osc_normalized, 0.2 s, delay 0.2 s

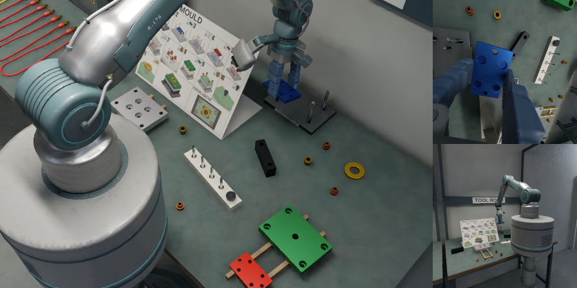R 603 -34 194, -21 -6 -97, -96 21 20, 57. Base. Camera -175 -593 1156, 43 44 -79, 71 -70 0

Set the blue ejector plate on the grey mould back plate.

[0.257, 0.015, 0.022, 0.061, -0.060, 0.102, -0.05, 0.000, 0.000, 0.000]
